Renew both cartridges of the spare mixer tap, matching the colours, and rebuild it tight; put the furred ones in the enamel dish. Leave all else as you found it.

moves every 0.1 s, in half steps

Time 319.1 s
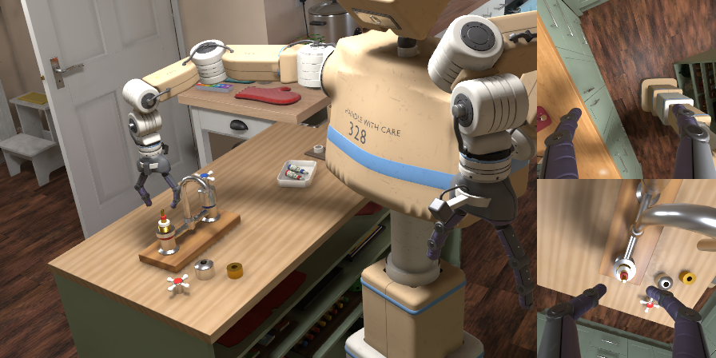C527 R408707637500600500597500474057t500463646i500536646e453620660 L557633429498600498441500581126t500575646i500426647e600566466

R577526461500432500500
R583548455499434498500
R586560453499436498500
R585564452499436498500
R585562454497438499500
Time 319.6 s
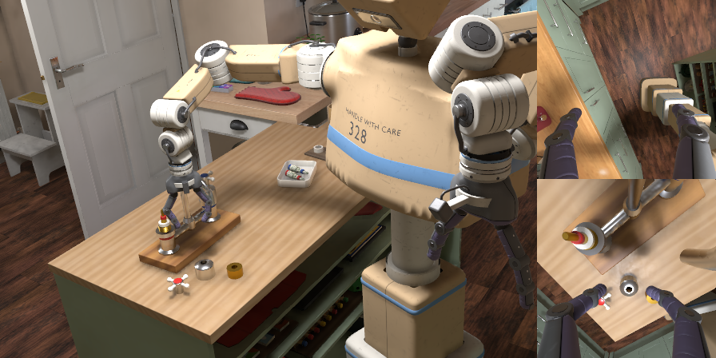C527 R429719625500600501594500534057t500463646i500536646e455624664 L558633429498600499441500581126t500575646i500426647e600566466

R585562454498438501500
R585560454498440501500
R582556458499442498500
R570548465499450498500e486526462
R546532476498468501500e489516469
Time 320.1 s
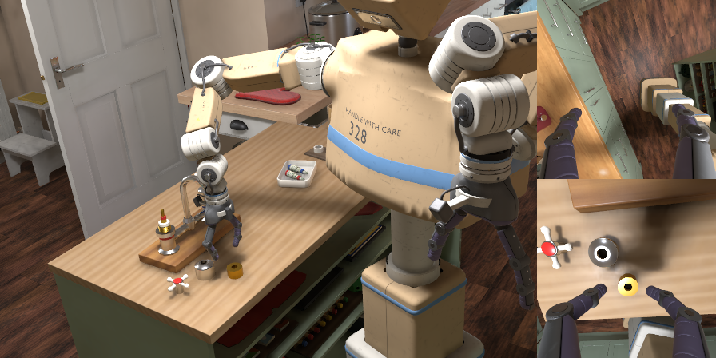C527 R450735614500600501564499577057t500463646i500536646e452632656 L558633429498600498441500581126t500575646i500426647e600566466

R526516485498482501500
R511504496
R504500502499498498500
hold
R501496502500500500500
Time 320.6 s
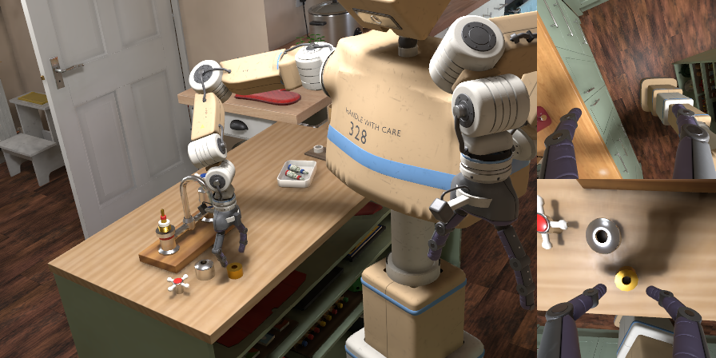C527 R453738612501600500557500582057t500463646i500536646e452633654 L558633429498600499441500581126t500575646i500426647e600566466

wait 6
R501500502
hold
R501498502
hold
hold
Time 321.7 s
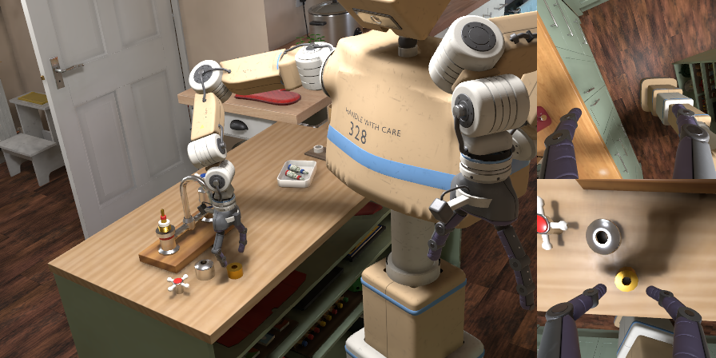C527 R453738613500600500557500582057t500463646i500536646e452633654 L558633429498600499441500581126t500575646i500426647e600566466

R503506501
R503518501
R503530501
R501538502
R501534502
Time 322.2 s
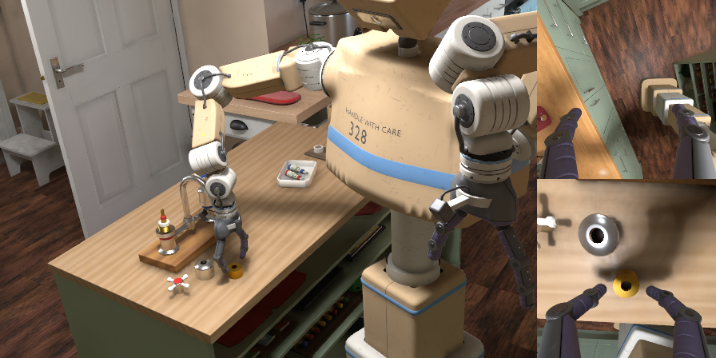C527 R453744613501600500557499582057t500463646i500536646e452636652 L558633429498600499441500581126t500575646i500426647e600566466

R503524501
R503510501
hold
R501498502
hold
Rt500505500i500495500
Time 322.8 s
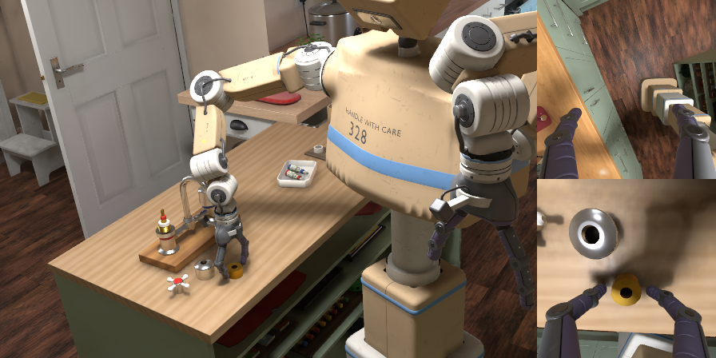C527 R453748613500600500557500582056t500463646i500536646e452638651 L558633429498600499441500581126t500575646i500426647e600566466

hold
hold
Rt500504500i500495500
Rt500504500i500495500
Rt500504500i500495500
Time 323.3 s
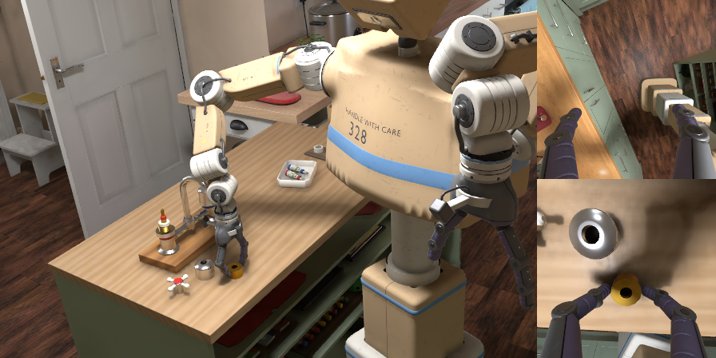C527 R453748613500600500557500582042t500470646i500529646e452638651 L558633429498600499441500581126t500575646i500426647e600566466

Rt500504500i500495500
Rt500499500i500495500
Rt500505499i500492498
Rt500516495i500478492
Rt500526491i500466485
Rt500527489i500464483
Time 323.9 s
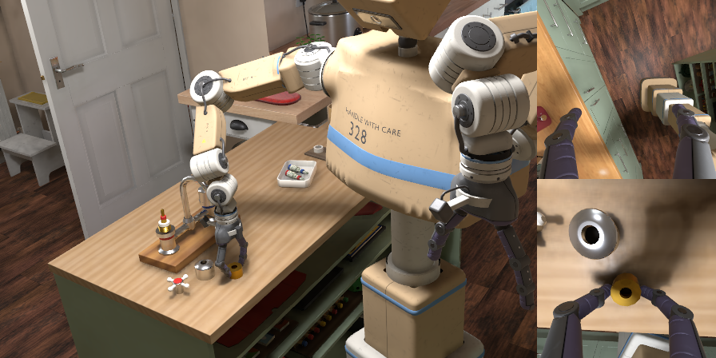C527 R453748613500600500557500582036t500473646i500525646e452638651 L558633429498600499441500581126t500575646i500426647e600566466

R503494501t500528489i500462482
R503484501
R500472500
R497458499500496500500
R495450498500490500500
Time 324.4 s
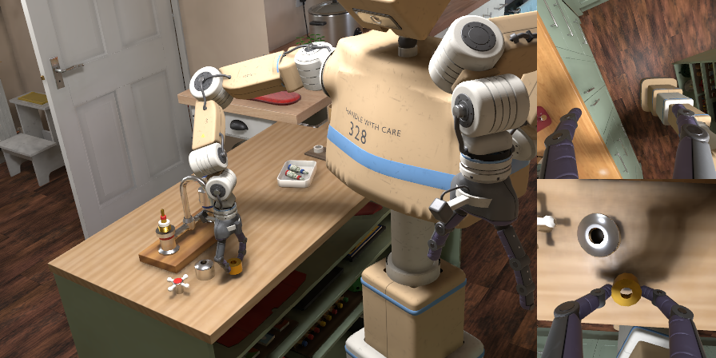C527 R453743613500600500556500583035t500474645i500525646e452636653 L558633429498600499441500581126t500575646i500426647e600566466

R477448492500484500500
R460450490500480500500
R448450497500478500500
R444450511500476500500
R442448528501474502500
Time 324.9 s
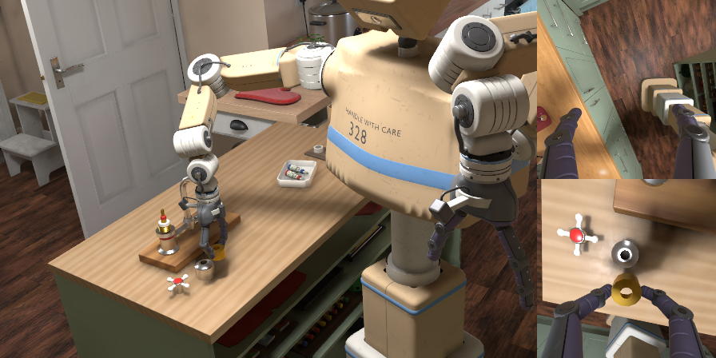C527 R442730612500600500540500592035t500474645i500525646e451628655 L557633429498600499441500581126t500575646i500426647e600566466

R440444543501472502500
R437442552500470500500
R437440552500470500500
R436438553500468500500
R436438553501468502500e501470502 Le493502499
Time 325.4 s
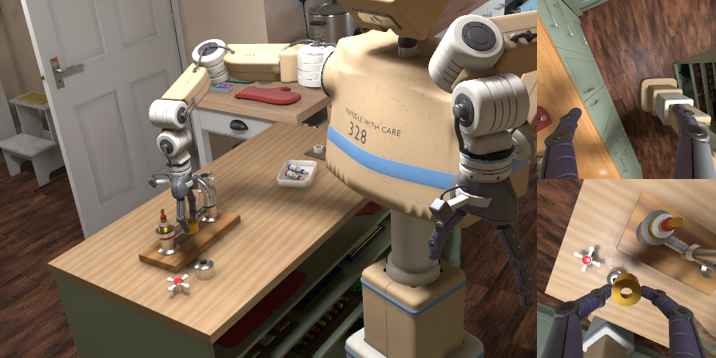C527 R425715624500600499514501599035t500474645i500525646e454621662 L558633429498600498441500581126t500575646i500426647e600566466

R436438553501468502500
R435438551501468502500
R442448549503470501500
R450464542503472501500
R469488527503478501500
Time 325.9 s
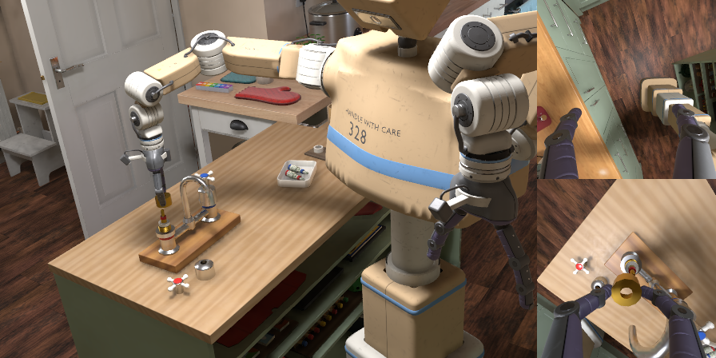C527 R408702637500600500486500599035t500474645i500525646e453615660 L557633429498600498441500581126t500575646i500426647e600566466

R485510511501484502500
R499512503
hold
R504496500
hold
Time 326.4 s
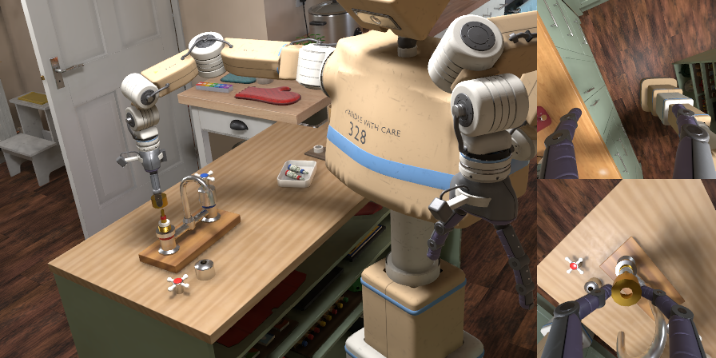C527 R406704639500600500479500598035t500474645i500525646e453616659 L558633429498600498441500581126t500575646i500426647e600566466

hold
R502496499500498500500
R502504499
R502514499
R503528498
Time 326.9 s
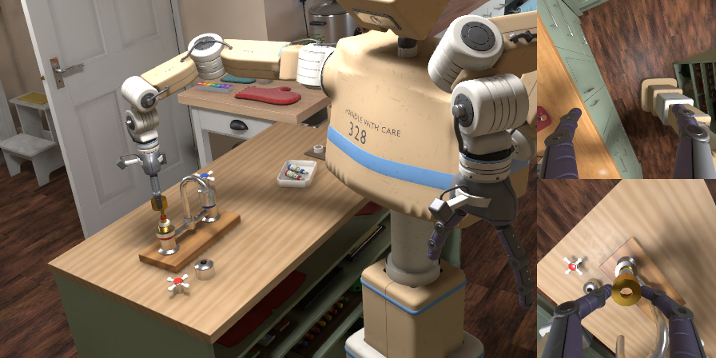C527 R406707639500600500478500598035t500474645i500525646e452616658 L557633429498600498441500581126t500575646i500426647e600566466

R504540500
R503544501
R503540501
R503528501
R503514501
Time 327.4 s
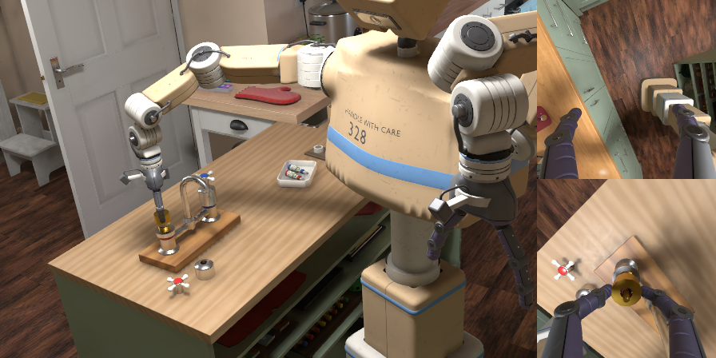C527 R405717639500600500478500598035t500474645i500525646e451622656 L557633429498600498441500581126t500575646i500426647e600566466

R502504499
hold
R505496497
hold
R506498499
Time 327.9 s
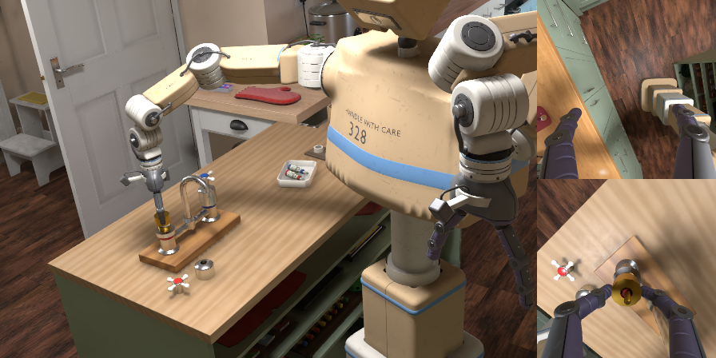C527 R406718638500600500478500598035t500474645i500525646e451622655 L557633429498600498441500581126t500575646i500426647e600566466

R505498502
R505498504
R503500505
R502502503
R500504500
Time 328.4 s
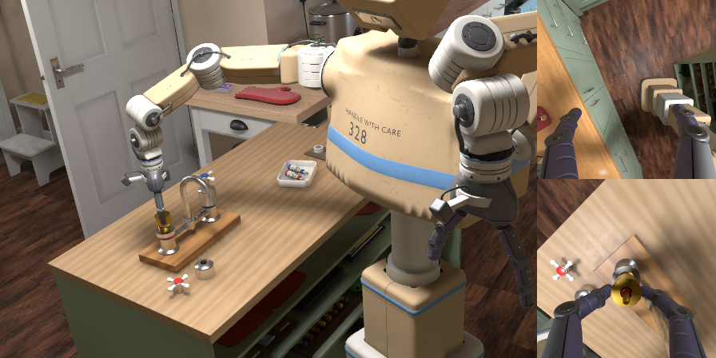C527 R406718639500600500478500598035t500474645i500525646e451622656 L558633429498600499441500581126t500575646i500426647e600566466

R502510499
R502516499
R502518499
hold
hold
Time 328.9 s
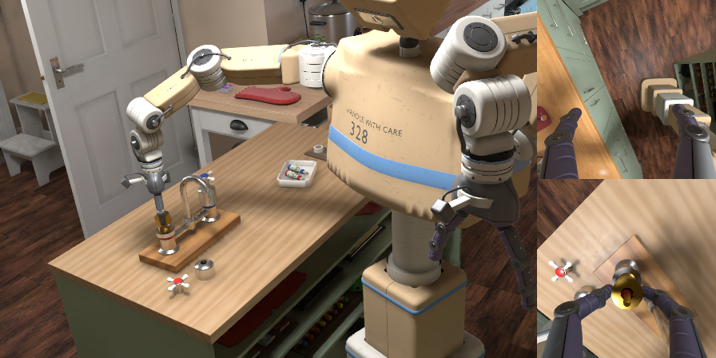C527 R406720638500600500478500598035t500475645i500526646e451623654 L558634429498600499441500581126t500575646i500426647e600566466

hold
R504500502
R504486502
R503468501
R503450501
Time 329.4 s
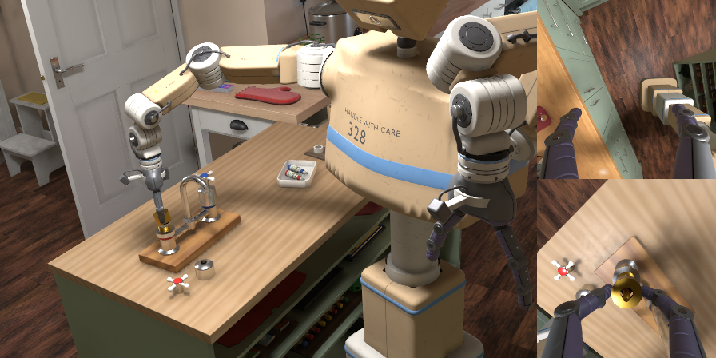C527 R405716639500600500478500598035t500474645i500526646e451622656 L557633429499600498441500581126t500575646i500426647e600566466

R504440500
R506444499
R504454500
R502466499
R502480499
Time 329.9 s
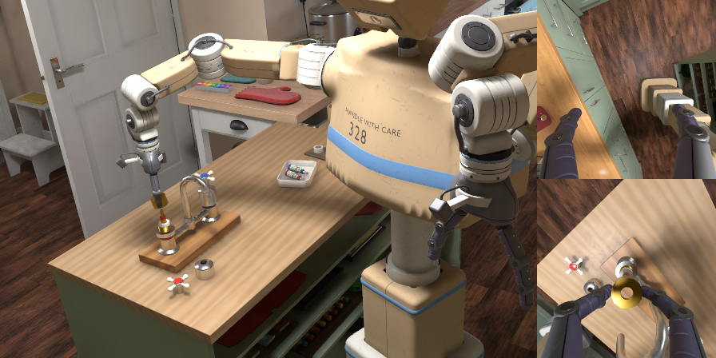C527 R405705639500600500478500598035t500474645i500526646e452616658 L557633429498600498441500581126t500575646i500426647e600566466

hold
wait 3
R504496500
R506496499
hold
hold
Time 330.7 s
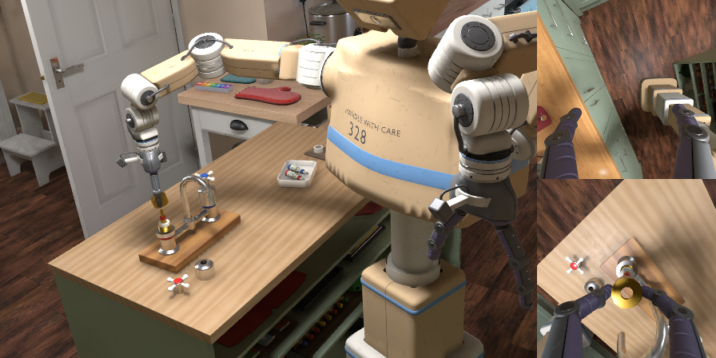C527 R406704638500600500478500598035t500474645i500526646e452616659 L557633429498600498441500581126t500575646i500426647e600566466

hold
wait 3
R508482498500508500500
R516476491501516502500
R538498478502524503500
R559528467505530504500
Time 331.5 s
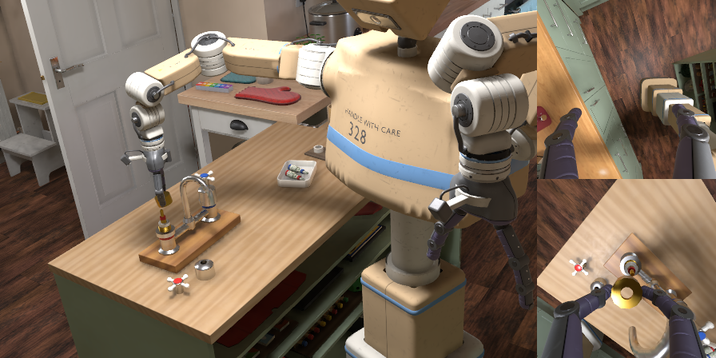C527 R411704635498600501492499600035t500474645i500526646e454616661 L557633429498600498441500581126t500575646i500426647e600566466

R576550459504536507500
R580558455505538509500e502518503
R584562453502538508500e495518491
R583562451502538508500
R582562454502538508500
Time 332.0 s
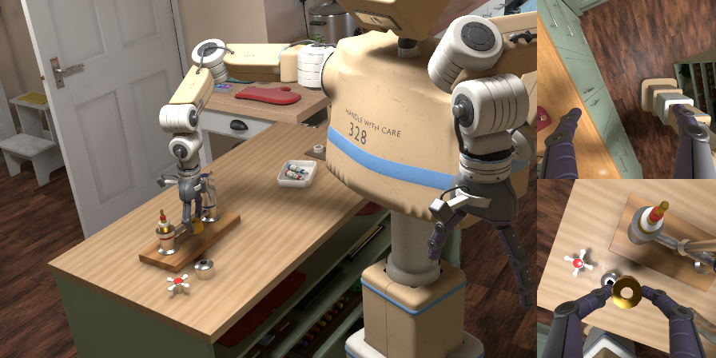C527 R431721623492599507526495597035t500474645i500526646e454621662 L558633429498600498441500581126t500575646i500426647e600567466

R584562453500538509500
R582560454499538510500
R578560456501538511500
R568562462501534511500
R550560471500530509500
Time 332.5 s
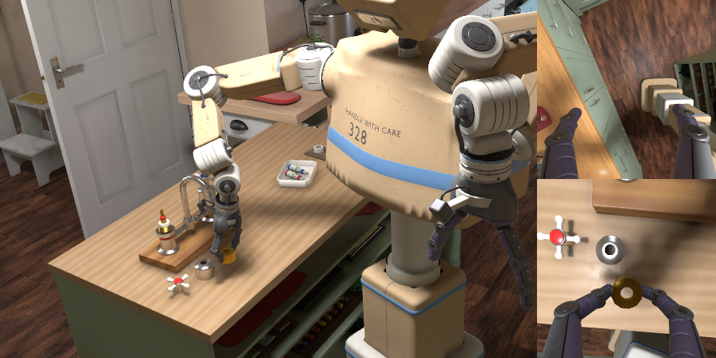C527 R451738612485598512555498583035t500474645i500526646e449633645 L558633429498600499441500581126t500575646i500426647e600567466

R531552485498524505500
R515546494498516505500
R504534500
R501524502
hold
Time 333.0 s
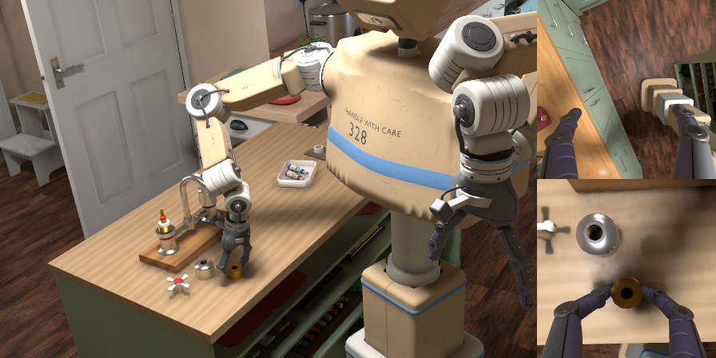C527 R453749611484598513563500577035t500474645i500526646e450642638 L558633429498600499441500581126t500575646i500426647e600567466

R501500502
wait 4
R501498502
hold
hold
R501496502
